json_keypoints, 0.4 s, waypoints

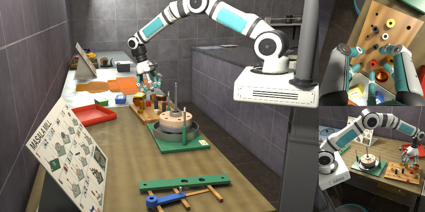R 648 -139 987, -30 -7 -95, 94 18 -30, 66, tips 0 -42 147, 39 -13 147, 24 33 147, -24 33 147, -39 -13 147. Base. Camera 12 1288 1375, 37 -88 -30, -92 -38 -1
{"arm": {"points": [683.9, -131.2, 1101.5, 608.0, -146.7, 1000.3, 688.5, -131.3, 974.1], "thumb": [0.0, -41.6, 146.6], "index": [39.0, -12.9, 146.5], "middle": [23.7, 32.8, 146.7], "ring": [-24.2, 33.0, 146.7], "little": [-38.9, -12.7, 146.6]}, "base": [0.0, 0.0, 0.000]}

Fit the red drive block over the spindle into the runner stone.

{"arm": {"points": [692.3, -165.7, 1049.3, 614.5, -171.9, 948.4, 696.7, -165.3, 921.8], "thumb": [0.0, -41.8, 146.7], "index": [38.8, -13.2, 146.6], "middle": [23.9, 33.1, 146.8], "ring": [-24.2, 33.2, 147.0], "little": [-39.2, -13.1, 146.8]}}
